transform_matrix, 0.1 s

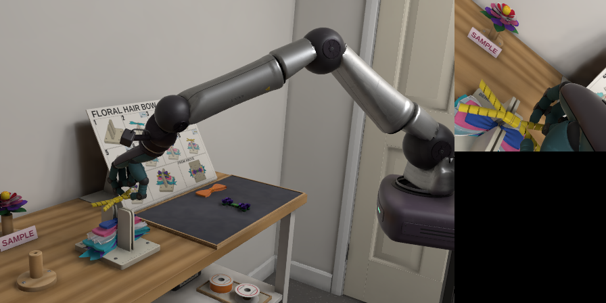R 705 269 114, 0 0 -100, 95 -31 0, 12, tips 18 28 107, 18 64 108, 6 44 67, -10 41 60, -21 40 55. Base. Camera 246 1155 489, 25 -94 -25, -96 -27 5
matrix: 0.312 0.950 -0.001 0.705 0.950 -0.312 0.002 0.269 0.001 -0.002 -1.000 0.114; gripper: 0.012; thumb: 0.018 0.028 0.107; index: 0.018 0.064 0.108; middle: 0.006 0.044 0.067; ring: -0.010 0.041 0.060; little: -0.021 0.040 0.055
base: 0.000 0.000 0.000

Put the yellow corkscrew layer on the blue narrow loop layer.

matrix: 0.312 0.950 -0.001 0.705 0.950 -0.312 0.002 0.269 0.001 -0.002 -1.000 0.108; gripper: 0.008; thumb: 0.017 0.030 0.106; index: 0.019 0.060 0.106; ring: -0.010 0.041 0.061
